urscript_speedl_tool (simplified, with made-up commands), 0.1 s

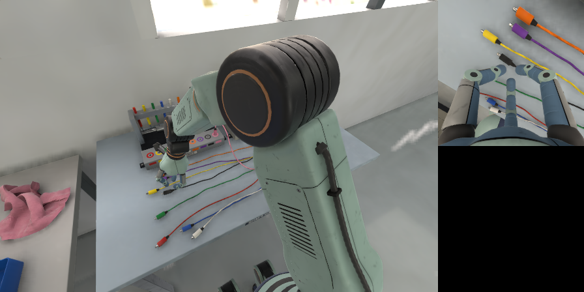R -174 573 355, -25 96 -11, 88 27 39, 20, tips 0 -18 147, 15 9 146, -16 9 146. Base. Camera 631, 0 73 69, 100 0 0

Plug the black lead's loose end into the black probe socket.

speedl(in_tool([0.000, -0.027, 0.090, -0.11, 0.00, 0.06]), a=5)
rq_move(218)
set_thumb([0.000, 0.000, 0.000])
set_index([0.000, 0.000, 0.000])
set_middle([0.000, 0.000, 0.000])
set_base([0.000, 0.000, 0.00])
